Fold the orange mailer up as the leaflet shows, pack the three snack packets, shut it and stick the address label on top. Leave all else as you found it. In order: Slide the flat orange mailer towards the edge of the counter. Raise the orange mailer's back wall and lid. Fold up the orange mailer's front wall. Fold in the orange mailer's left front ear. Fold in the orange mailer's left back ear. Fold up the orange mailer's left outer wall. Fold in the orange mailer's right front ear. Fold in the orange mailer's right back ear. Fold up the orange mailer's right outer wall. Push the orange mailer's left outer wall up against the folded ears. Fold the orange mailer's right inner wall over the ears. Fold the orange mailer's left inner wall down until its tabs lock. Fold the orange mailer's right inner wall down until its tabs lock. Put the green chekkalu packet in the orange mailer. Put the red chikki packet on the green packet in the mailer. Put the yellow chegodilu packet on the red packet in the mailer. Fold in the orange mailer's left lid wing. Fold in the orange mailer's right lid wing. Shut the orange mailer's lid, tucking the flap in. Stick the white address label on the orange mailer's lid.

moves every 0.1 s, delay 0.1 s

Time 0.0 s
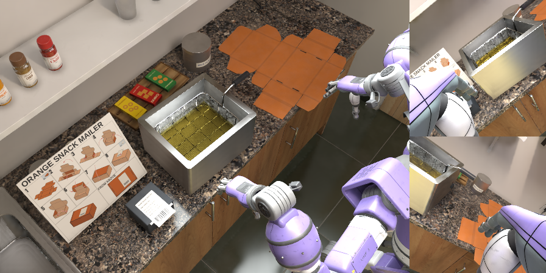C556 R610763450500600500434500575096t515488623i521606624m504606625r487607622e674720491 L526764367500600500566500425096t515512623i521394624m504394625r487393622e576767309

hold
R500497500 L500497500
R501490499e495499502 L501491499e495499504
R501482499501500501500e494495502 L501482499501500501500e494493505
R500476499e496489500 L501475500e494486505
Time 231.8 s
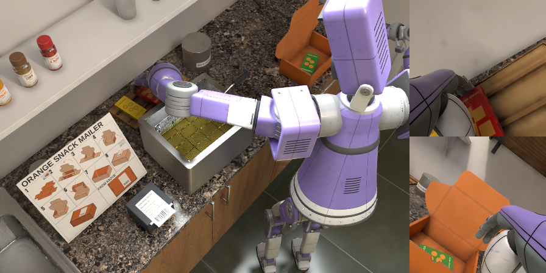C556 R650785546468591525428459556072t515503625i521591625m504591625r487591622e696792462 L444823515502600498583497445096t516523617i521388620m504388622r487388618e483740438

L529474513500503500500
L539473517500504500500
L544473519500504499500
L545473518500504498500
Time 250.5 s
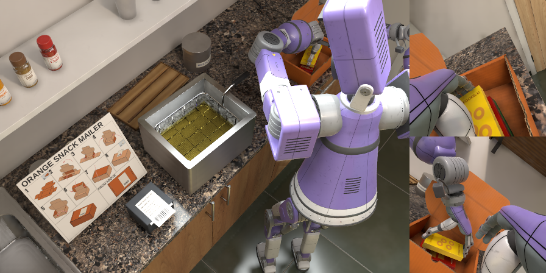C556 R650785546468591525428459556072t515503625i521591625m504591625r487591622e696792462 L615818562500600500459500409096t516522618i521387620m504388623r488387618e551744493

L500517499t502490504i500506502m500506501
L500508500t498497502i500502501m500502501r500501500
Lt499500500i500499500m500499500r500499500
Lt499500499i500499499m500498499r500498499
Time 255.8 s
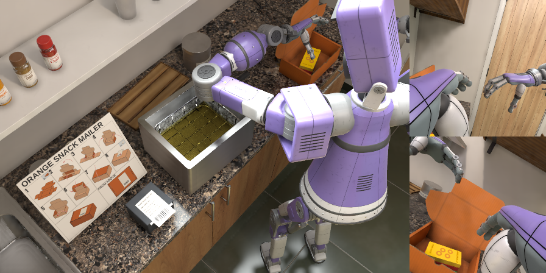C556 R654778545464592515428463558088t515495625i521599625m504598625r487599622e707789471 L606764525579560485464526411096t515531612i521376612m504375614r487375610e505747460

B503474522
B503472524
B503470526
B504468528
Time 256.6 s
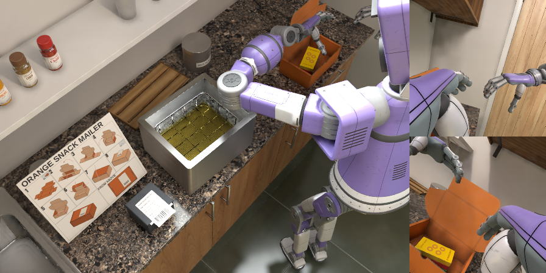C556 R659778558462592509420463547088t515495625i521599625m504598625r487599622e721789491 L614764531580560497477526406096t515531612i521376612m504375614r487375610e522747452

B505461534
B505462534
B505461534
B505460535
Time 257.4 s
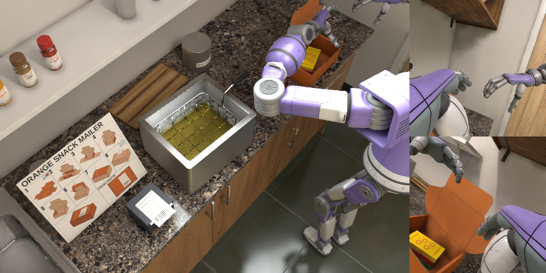C556 R662778577461592501412463529088t515495625i521599625m504598625r487599622e736789524 L624764542579560514497526403096t515531612i521376612m504375614r487375610e549747446

B505462534
B504463533
B504465531
B504466529
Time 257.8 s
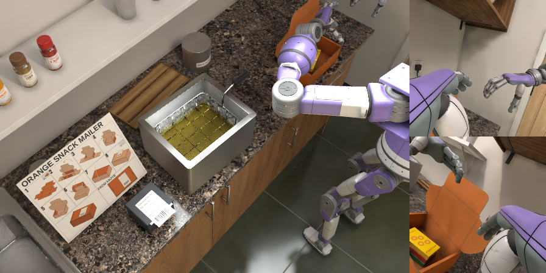C556 R662778587461592497409463520088t515495625i521599625m504598625r487599622e741789542 L627764548577560522507526404096t515531612i521376612m504375614r487375610e563747444

B504467528
B504469527
B503471526
B503473524
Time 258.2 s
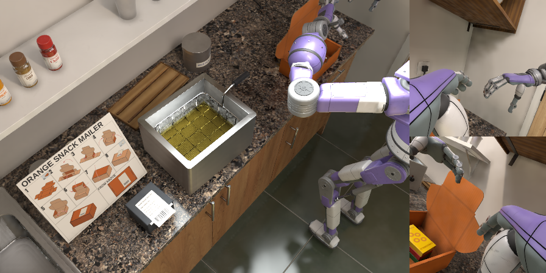C556 R661778595462592494408463512088t515495625i521599625m504598625r487599622e744789557 L630764553575560528515526405096t515531612i521376612m504375614r487375610e575747444

B503475522
B503478519
B502480517
B502483515
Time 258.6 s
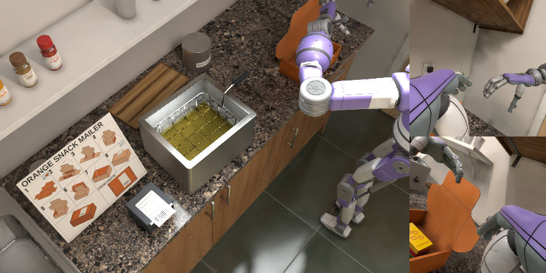C556 R660778601462592491407463506088t515495625i521599625m504598625r487599622e745789571 L632764557573560533522526406096t515531612i521376612m504375614r487375610e586747445

B501485513
B501488510
B501491508
B501494505
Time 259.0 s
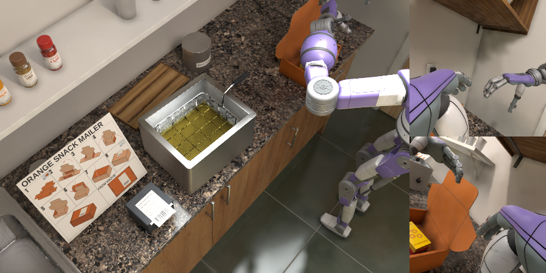C556 R660778604462592490407463503088t515495625i521599625m504598625r487599622e746789576 L633764559572560535524526407096t515531612i521376612m504375614r487375610e590747446

B500497503
hold
hold
hold
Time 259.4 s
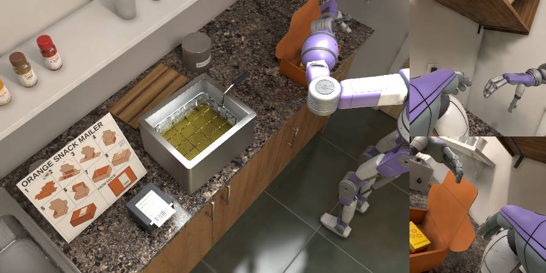C556 R659778604463592490407463502088t515495625i521599625m504598625r487599622e746789577 L632764559571560536525526407096t515531612i521376612m504375614r487375610e591747446

hold
hold
Lt500499501i500502501m500501500
Lt500496504i500506505m500504502r500501501
Lt501490507i500511508m500509506r500506504
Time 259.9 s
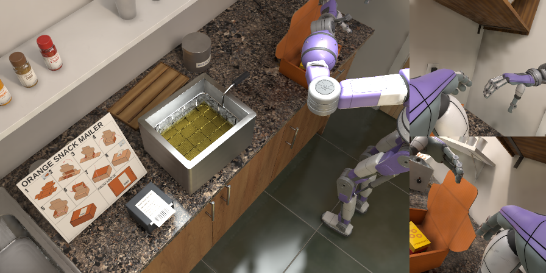C556 R659778604463592490407463502088t515495625i521599625m504598625r487599622e746789577 L632764559571560536525526407096t515530612i521376612m504376614r487375610e591747446

Lt499486509i500513509m500510508r500508506
Lt500486507i500513507m500510508r500511508
Lt501491504m500510506
Lt501496502r500510505
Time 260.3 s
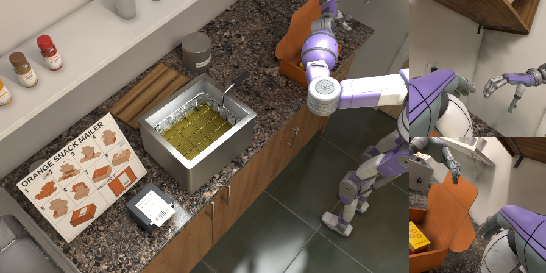C556 R659778604463592490407463502088t515495625i521599625m504598625r487599622e746789577 L632764559571560536525526407096t515517621i521390622m504386622r488383616e591747446

Lt500499501
hold
Lt500499500i500502501m500501500r500502501
R502495497497501498500 L492502489502498498500t500494501i500507501m500506500r500506500
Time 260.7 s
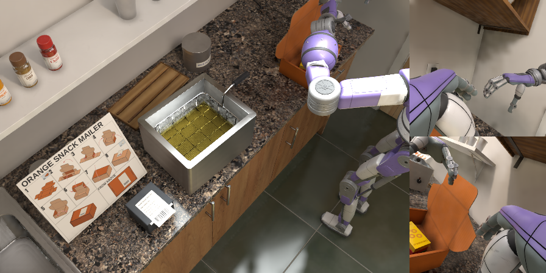C556 R659778604463592490407463502088t515495625i521599625m504598625r487599622e746789577 L632764559571560536525526407096t515513623i521394624m504393625r488393621e591747446

R504487493493504495500 L480505472504496494500t500494501
R503484488490505492500 L473506459505495492500t499495501m500505500r500505500
R500488486490506491500 L473506454506494492500t499495501i500502501m500501500r500503500
R496495485491506490500 L475504454505494494500t500499500i500500501m500503500
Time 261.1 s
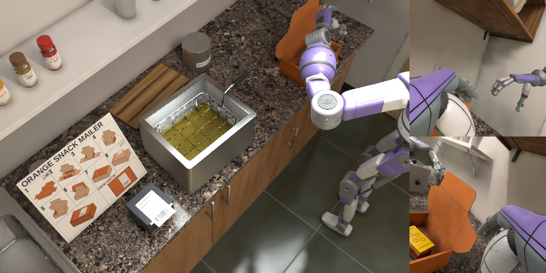C556 R660774601468593483405469510088t515495625i521599625m504598625r487599622e745786580 L626765549573553542532528409091t515506624i521401625m504399625r488399621e594753433

R493500485492507490500 L478503455502494496500
R489503483493508490500 L479503454499493499500t500501500e519483452
R487506481494508490500 L479502454496492502500
R485510480495509490500 L477502455492491504500
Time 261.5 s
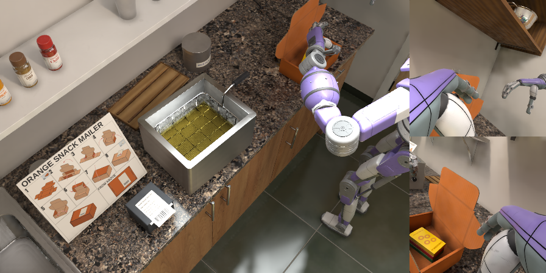C556 R658773594480595474404486523088t515495625i521599625m504598625r487599622e741782584 L616766530571548552542530414089t515505624i521401626m504402625r488401621e602752411

R484513479496511491500 L476504457489490506500
R483516480496512493500 L476506465487489508500
R482519481497513495500 L474508473485488508500
R481523482498514497500 L471513484484488507500
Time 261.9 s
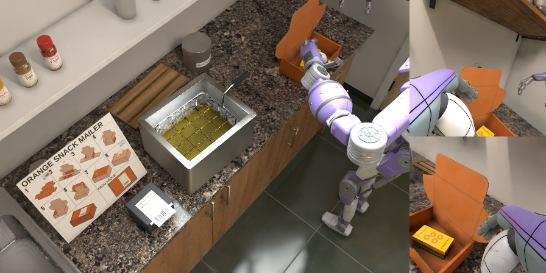C556 R652779585488595470408501538088t515495625i521599625m504598625r487599622e735783584 L605769512558561554553521418089t515505625i521401626m504402625r488401621e611737396

R482526484498514499500 L467518496484488505500
R483528488498514502500 L465521509486488503500
R485529492498514504500 L465523521489489501500
R488531497497512505500 L467523529492492499500
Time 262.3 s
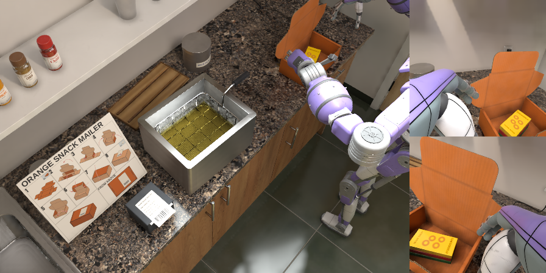C556 R644789578484594470418504557088t515495625i521599625m504598625r487599622e731790578 L591776509544576547566508426089t515505625i521401626m504402625r488401621e610739397

R490532502497511506500 L470523533494494498500
R494524503497508504500 L479518526496496499500
R498511502 L491509513
R500502500500501501500 L499501503500499501500
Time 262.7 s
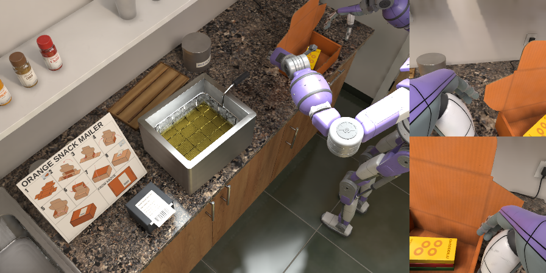C556 R639802578472591469428502570088t515495625i521599625m504598625r487599622e734797570 L577786521541580544573499432089t515505625i521401626m504402625r488401621e601752413

hold
hold
hold
hold
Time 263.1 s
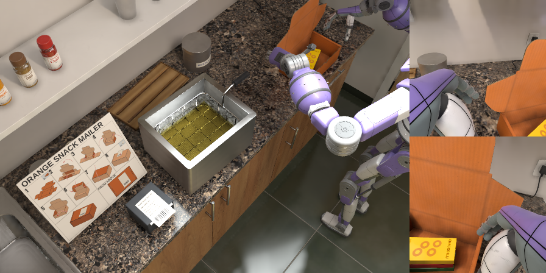C556 R639802578472591469429501570088t515495625i521599625m504598625r487599622e735798569 L578786521540580544574500433089t515505625i521401626m504402625r488401621e601752413

R492513507 L492505515e494506515
R486525512500499500500 L486510531e489513532
R488525511 L488515536
R495518507 L496519532
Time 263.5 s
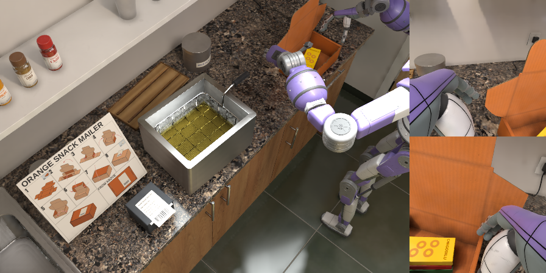C556 R636807580472591469428502569088t515495625i521599625m504598625r487599622e734798569 L575788527541580544574500432089t515505625i521401626m504402625r488401621e599755419

R499514501 L509525524
R501512499 L518527516
R501512498 L514519509
L503506504
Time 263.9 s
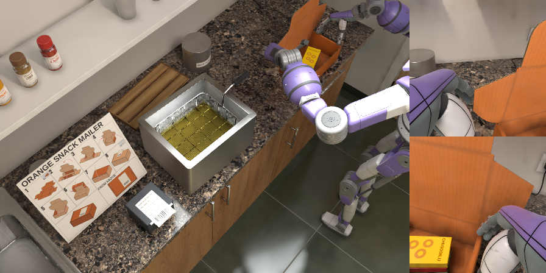C556 R634812583471591469428500569089t516494625i521599625m504598625r487599622e734799568 L577798538541580544574500432089t515505625i521401626m504402625r488401621e598762429

Rt498501500
Rt497502500
hold
hold
Rt496502500
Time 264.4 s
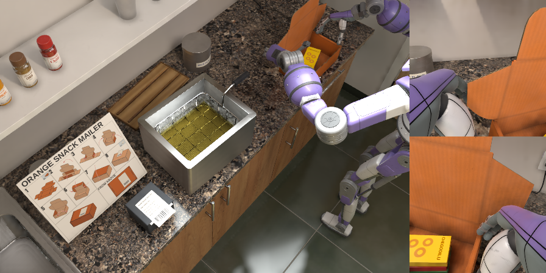C556 R634812583472591468428502569089t517494624i521599625m504599625r487599622e734798568 L578799539540580544574500433089t515505625i521401626m504402625r488401621e598762429

Ri499499500 L498499500
Ri499498500
Rt495502500
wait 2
R500510497t495503500 L505499494
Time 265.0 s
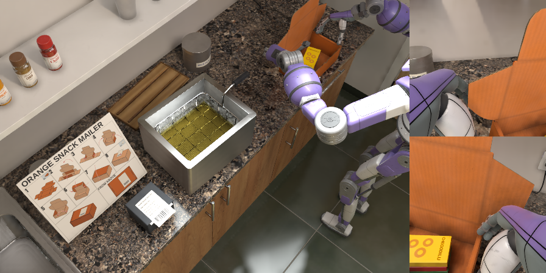C556 R634812583472591468428502569090t516494624i521599625m504599625r487599622e734799568 L578799539540580544574500433089t515505625i521401626m504402625r488401621e598762429

Ri500497501 L510499488
L512500485
Rt494504500 L513500486i500500499
L515500488
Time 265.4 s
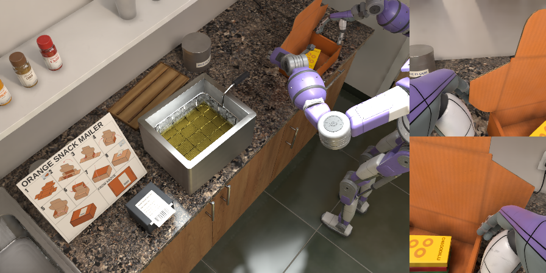C556 R634812583472591468428502569090t516494624i521599625m504599625r487599622e734799568 L582799534540580544574500433089t515505625i521401626m504402625r488401621e599761424

L514500490i499501499
L509500494
Rt495505501i498497501 Li500503501
L502500501
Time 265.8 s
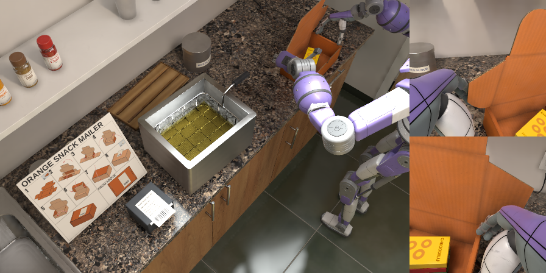C556 R634812582472591468428502569089t515494624i522598626m504598625r487599622e733798568 L587799530540580544574500433090t515505625i520400624m504401625r488401621e601760418

Rt495505501 L501500501i501504501
Ri498498500 Li501504501m499500500
R501511498t495506501i498498500
R501512498500500499500
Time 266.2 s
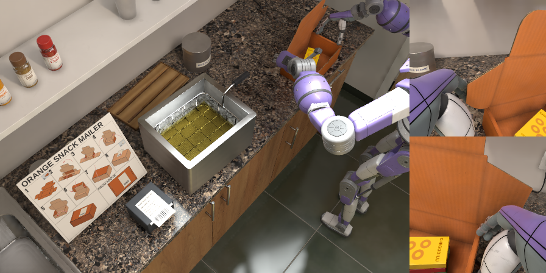C556 R634812583472590468428502569089t515494624i521598626m504598625r487599622e733798568 L587799530540580544574500433089t515505625i520401625m504401625r488401621e601760419

R501513498i498499500 Li501504501
R500514498500501498500 Li502504501m501500500
hold
hold
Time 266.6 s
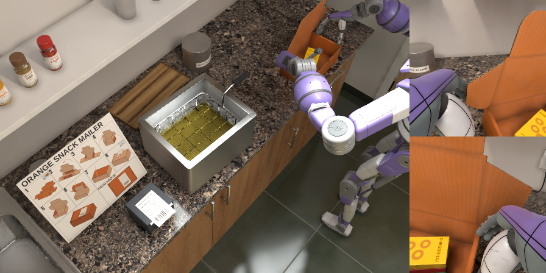C556 R634812583472591468428503570089t514494624i521598626m504598625r487599622e733798568 L587799530540580544574500433089t515505625i521401625m504401625r488401621e601760419

Rt495507501 L504501498500498500500i501505501
L509500495500497500500
L512500495500497500500
Rt495508500 L513500496
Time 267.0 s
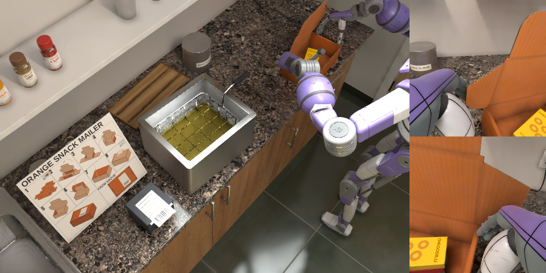C556 R634812583473591467428504570089t515494624i520598626m504598625r487599622e733798568 L589799529539580546576500435089t515505625i521401625m504401625r488401621e601759417

Ri498499500 L515500499i500504502
Ri499500500 L515500501
Rt494509501i501501500 L514501502
Ri502501500 L513500503i501503500
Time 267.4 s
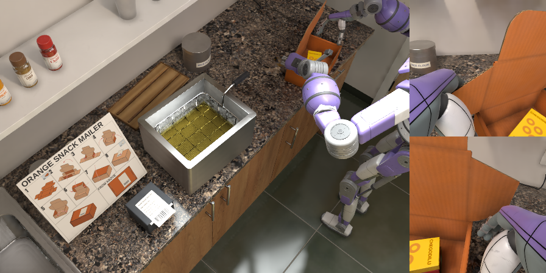C556 R634813583475591466428506569089t516493624i519597626m504598625r487599622e732798568 L595799528538580546577500436088t515505625i521402626m504401625r488401621e602759415

Rt493510501 L508500502
hold
Rt493510501
Li500501500
Rt492511502 L500500501
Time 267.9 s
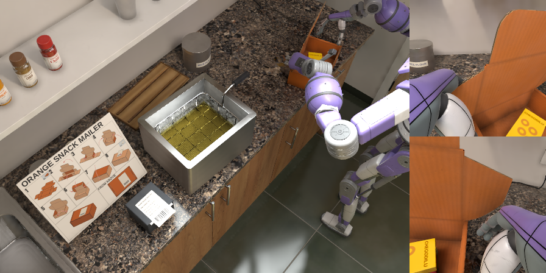C556 R634813583475591466428506569089t516494624i521598626m504598625r487599622e732798568 L598799528538580546577500436088t515505625i522403626m504401625r488401621e603760415

hold
Li500501500
R501510497503500502500 L496499504t500495500i499500500m500506500r500506500
R501508497503500504500t492511501 L489496511t500489500i500499500m500511500r500512500
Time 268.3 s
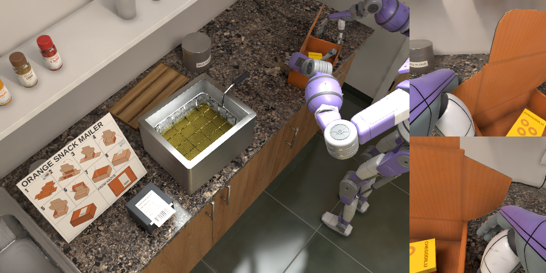C556 R634813583475591466428506569089t516494625i521598626m504598625r487599622e732798568 L598799529538580546577500436088t515505625i521402625m504401625r488401621e602760415

R501507498504500505500 L484494515t500489500m500512500r500512500
R501505498504500504500t492510500 L482493516t500490500m500506500r500505500e492500517
R501504498504500504500 L481493516t500497500m500505500r500505500
R500503499504500505500 L482493517t500497500m500504500
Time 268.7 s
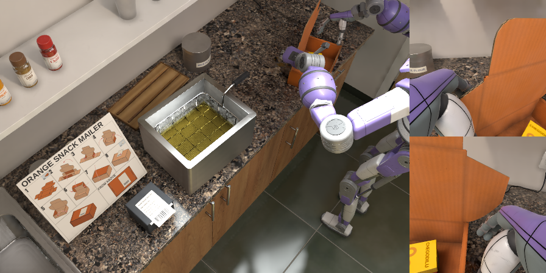C556 R634812582472590467428502569087t515496625i521598626m504598625r487599622e734799568 L591796535538580546577500436070t515492625i521401626m504413625r488413621e600761421

R500504500 L483494514i500502500m500501500r500499500
L485498510t501485499i499510502m500503500r500498500
R500505500t495507501 L488500508t500498500i500504500m500501500r500501500
L489501509i500507499
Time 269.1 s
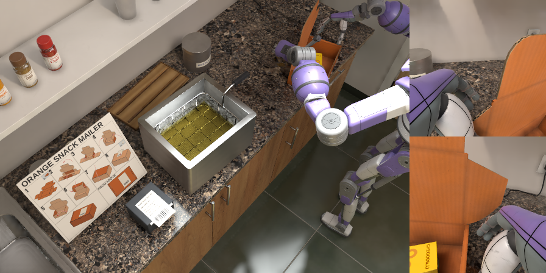C556 R634811582469590469428499569086t513497624i521598626m504598625r487599622e735799567 L585794540538580546577500436057t516484624i521407627m504417625r488414621e598762427

Rt496507501 L490502510i500506499
Rt497506500 L491502511t500500499i500504500
L492501511t501484498i500503501m500505499
Rt497505500 L492501512t502473495i500508501m500508499
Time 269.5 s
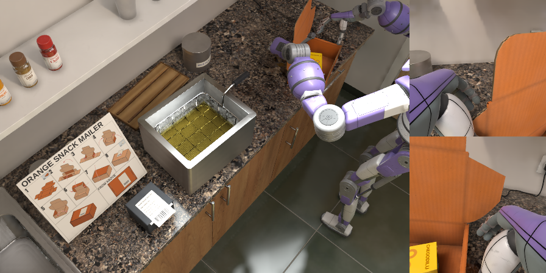C556 R634811582469590469428498569086t513497624i521598626m504598625r487599622e735799567 L581794545538580546577500436055t515486624i521413626m504418625r488416621e597763433

Rt498505500 L492501512t500504500i500504499m500499500
Rt499503500 L492500511t499515501
Rt502497500 L493500512t498522502
Rt504494500 L494501512t499510500i500499500
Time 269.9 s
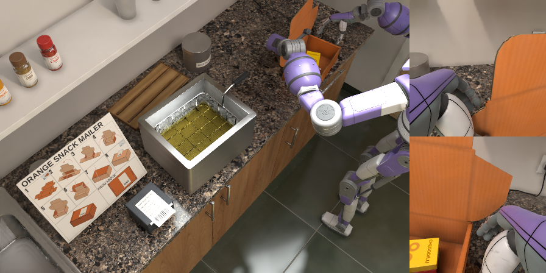C556 R634813582468590470428498569081t511502625i521598626m504598625r487599622e736800566 L578794549538580546577500436054t515487624i521418625m504418625r488416621e596763437

Rt503494500 L495502512t500501500
Rt502497500 L495501513
L495501513t501496500
L496501513
